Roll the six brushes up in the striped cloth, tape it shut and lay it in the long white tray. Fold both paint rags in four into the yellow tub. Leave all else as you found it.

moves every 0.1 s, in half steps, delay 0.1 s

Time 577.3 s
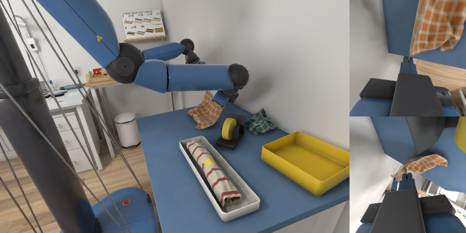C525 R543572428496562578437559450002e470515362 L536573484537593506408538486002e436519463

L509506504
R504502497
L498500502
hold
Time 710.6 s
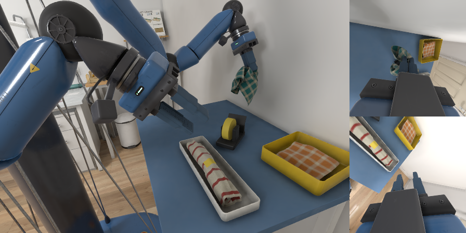C525 R510539320572570506569431480029e404543299 L574542424529591470523463410006e492529419

L502498491 B500501502
L503500487 B499502503
L505500485500502500500 B499502505
L506500480498504500500 B499503506
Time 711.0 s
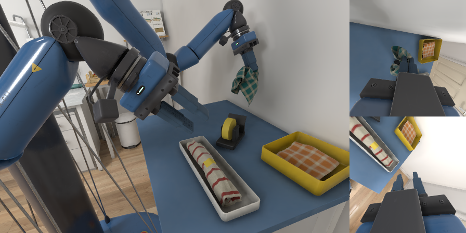C525 R510539321571570507569431480029e404543300 L574542423529591471523464410006e492529419

L507498474498504500500 B499504508
L508500468500504500500 B498504509
L509500463500504500500 B497505511
L510498459500504500500 B497506512
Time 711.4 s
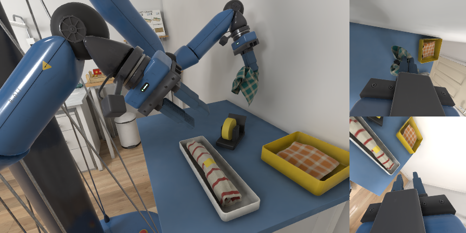C525 R511539325571570508570431482029e405543301 L574542423528591470522463410006e491528421

L511498455500506498500 B498506513
L512500451500506498500 B497506514
L516500446500506500500 B497507516
L517498442498506500500 B497508517
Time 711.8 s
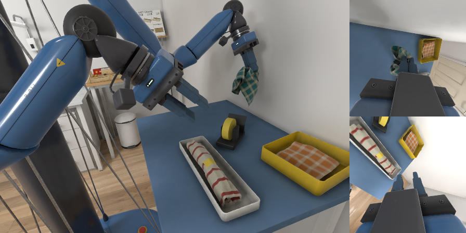C525 R512539333571570511571431485029e407543304 L574542423529591470522463410006e490528423

L516498440498508500500 B497509518
L518500437500508500500 B496509519
L517500433500508500500 B495509520
L516498429500508500500 B495510521
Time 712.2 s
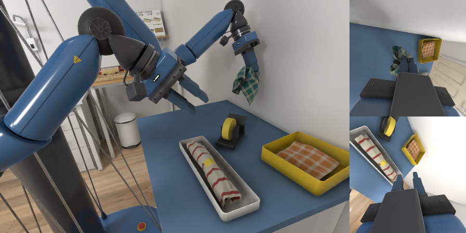C525 R513539343570570516571431489029e410543308 L575542423528591470522463410006e489527427

L518496427500508498500 B496510521
L519498425498510498500 B496510522
L521500422498510500500 B495510523
L521500420500508500500 B495511523
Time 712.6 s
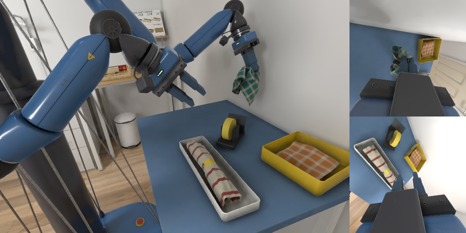C525 R513539355569570520572431494029e413543313 L575542422529591469522463410006e488525430

L519498421500508500500 B496511523
L519498421500510500500 B495511523
L520500418500510500500 B495511524
L520498418500510500500 B495511524
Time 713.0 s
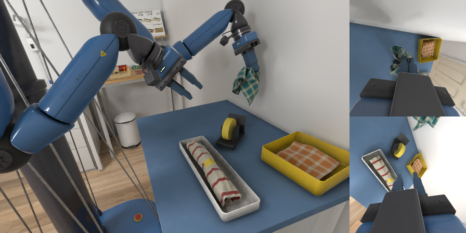C525 R513539368567570525572431500029e416543319 L575542422528591470522463410006e486522434

L521498420500510498500 B495511524
L521500420498510498500 B495511524
L518500419498510500500 B495511524
L519498421500508500500 B495511523
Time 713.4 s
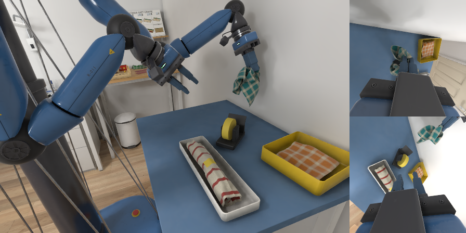C525 R511539381565570530572431505029e418543325 L575542422528591470522463410006e484519438

L519498423500508500500 B496511522
L519498425500510500500 B496511522
L520498427500510500500 B496510522
L518498429500508498500 B495510521
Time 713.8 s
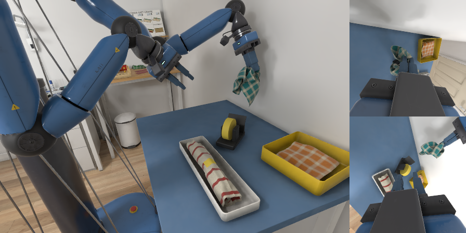C525 R509539394563570535571431510029e420543331 L575542421528591470521464409006e483514441

L517498431500508498500 B496509520
L515498434498508500500 B496509519
L514498438498506500500 B496509519
L515500442500506500500 B496508518
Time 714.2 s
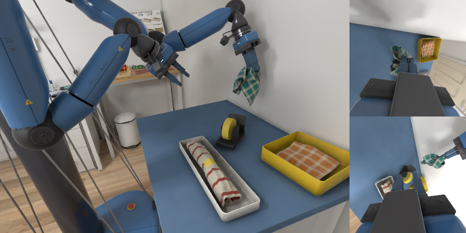C525 R506539404561570539571431514029e421543337 L575542421528591469521463410006e482509444

L513498444500506500500 B497507516
L512498449500506500500 B497507515
L513500452500506500500 B497507514
L512500457500506498500 B498506512
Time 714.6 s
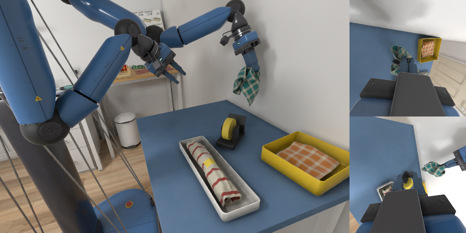C525 R503539413559570542570431518029e422543341 L575542421528591470522463410006e480504445

L509498462500504498500 B498505511
L507498466500504500500 B498505510
L507498472 B498504509
L506500478500502500500 B499503507
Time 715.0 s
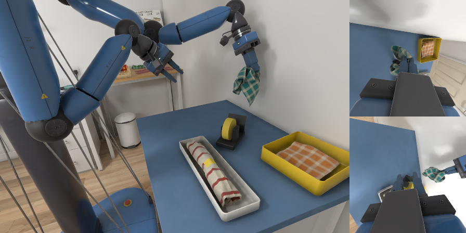C525 R501539419557570544569431520029e422543344 L575542421528591470521463409006e479499446

L505500483 B499502505
L503498485500502500500 B499502504
L502498491
hold
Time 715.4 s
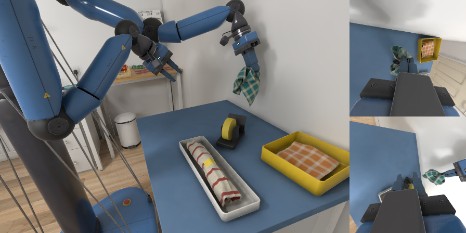C525 R500539421556570544569431521029e423543346 L575542421528591470521463409006e479497447

L500500500
hold
hold
hold
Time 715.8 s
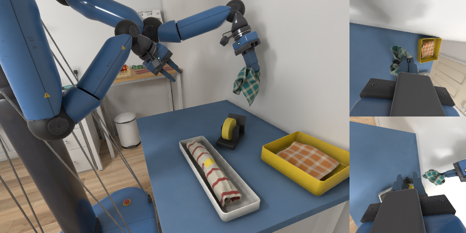C525 R500539421556570544569431521029e423543346 L575542421528591470521463409006e479497447

hold
hold
hold
hold
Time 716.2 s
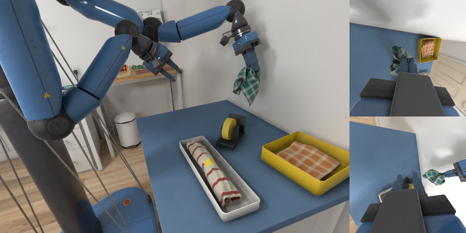C525 R500539421556570544569431521029e423543346 L575542421528591470521463409006e479497447

hold
R511500502509498506500 L489496508502508498500
R521502502517496511503 L479494517503516495500
R525502503519496512500 L477494519503518495500
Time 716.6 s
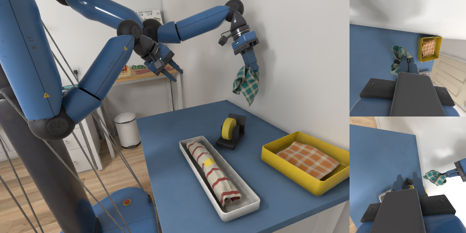C525 R502539421554569548571432519029e423543346 L573541422528591470517464408006e478498447

R523502503519496514500 L477494519503518495500
R525500503521496514500 L477494519503518495500
R525500503521498512500 L477494519503518495500
R523500501519496512500 L477492519503518495500
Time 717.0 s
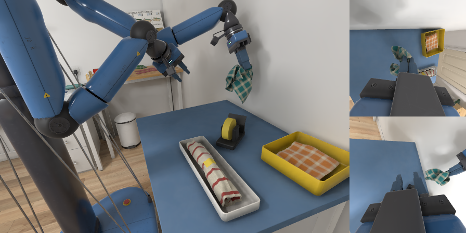C525 R508539422545566560577437511032e424543349 L568540427528591468502466406006e475504450

R523500501519496512500 L477494517503518495500
R525498503521496514500 L477494517503518495500
R525498503521496514500 L477494519505518497500
R525500501519496512500 L478492521505518495500
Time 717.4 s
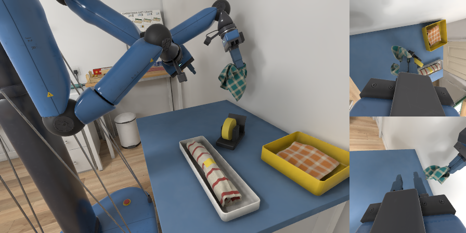C525 R513539423536560572583445504032e428543351 L563539431527590467488469406006e471509452

R525500501519496512500 L477494519503518495500
R525500503519496512500 L477494519503520495500
R525498503519498512500 L477492519503520495500
R523498501521498514500 L475494519503518495500
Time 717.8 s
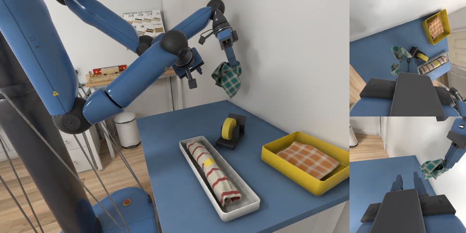C525 R519539423528552581588453499032e433543353 L558537435525591466473473408006e469512455

R525498501521496514500 L477494519503518495500
R527498501519496512500 L477492519505518495500
R525498501519496512503 L477494519505518495500
R525498501521496512500 L477494519503518495500
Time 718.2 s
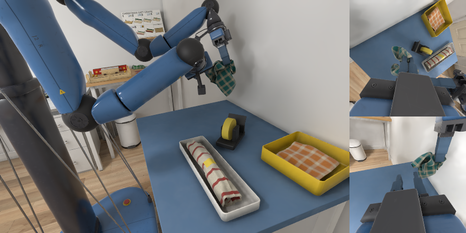C525 R524539423521541589593463495032e438542354 L553536439524591465460477411006e466515457

R524498499519496512500 L477494517504518497500
R524498499519496514500 L477494519504518497500
R525498501519498512500 L479492519503518495500
R515498501512500508500 L486496511
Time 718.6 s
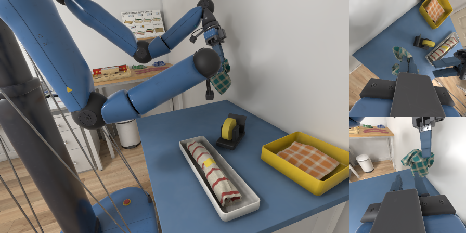C525 R530539423514529595596474493035e445541354 L548534444522591464447481417006e464517459

hold
L498498498500502500500
L500498498
hold
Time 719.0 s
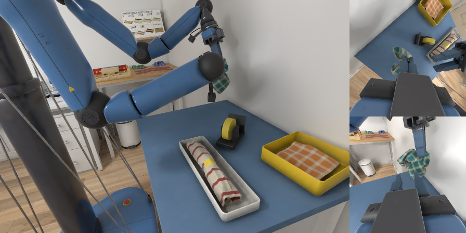C525 R531539424514526596597477492035e446541354 L547534444522591464444482419006e463518460

hold
hold
hold
hold
hold
